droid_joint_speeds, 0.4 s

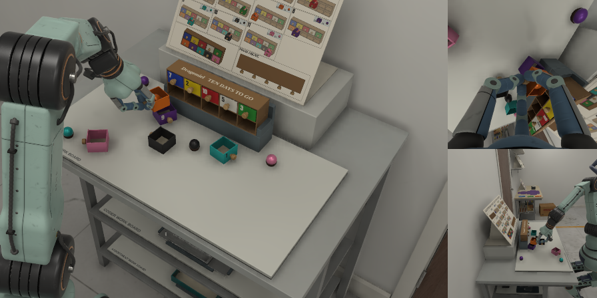R joints -36 -3 114 -39 45 72, 432 187 885, 43 -9 -90, 87 -21 44, 5, tips 0 -5 145, 12 5 146, -12 5 146. Torso joints 60. Base. Camera -250 -589 1732, 57 43 -70, 63 -78 3

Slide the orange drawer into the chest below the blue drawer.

[0.41, -0.14, 0.12, 0.50, -0.45, -1.34, 1.00, 0.000, 0.000, 0.000, 0.000, 0.000, 0.000, 0.000, 0.000, 0.000, 0.000, 0.000, 0.000, 0.000]
